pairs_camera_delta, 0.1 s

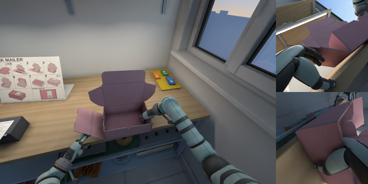R 49 160 683, -7 42 91, -98 15 -14, 4, tips 12 31 104, 18 47 104, 4 47 104. L -247 241 564, 31 -8 95, -21 97 15, 48, tips 13 -9 105, 17 -70 105, 3 -69 105. Base. Head -7 33. Camera 1380, 2 -76 -65

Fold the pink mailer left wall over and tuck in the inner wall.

R: position x=+2 y=+8 z=-1 rotation rx=+0.1 ry=-0.3 rz=-0.2 grip=-4 thumb thumb_x=+2 thumb_y=+24 thumb_z=-11 index index_x=-2 index_y=-13 index_z=-6 middle middle_x=+0 middle_y=-7 middle_z=-3 | L: position x=+2 y=+4 z=-4 rotation rx=+0.0 ry=+0.1 rz=+0.1 grip=+1 thumb thumb_x=+0 thumb_y=-1 thumb_z=+0 index index_x=+0 index_y=+0 index_z=+0 middle middle_x=+0 middle_y=+0 middle_z=+0 | base forward=+5 left=+0 turn_left=+0.0
